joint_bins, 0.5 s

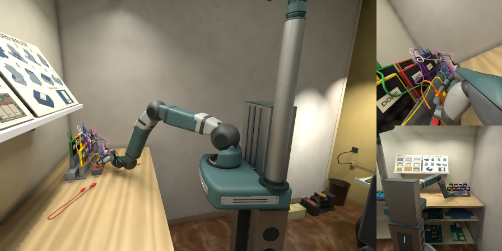R joints 31 71 83 -55 77, 724 -357 58, 96 11 -26, 13 -99 9, 4, tips 18 33 107, 18 60 108, 6 45 63. Torso joints 650. Base. Camera 251 696 501, -6 -98 -20, -100 6 3

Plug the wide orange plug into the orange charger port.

128 133 124 128 128 0 128 128 128 128 128 128 128 128 128 128 128 128 128
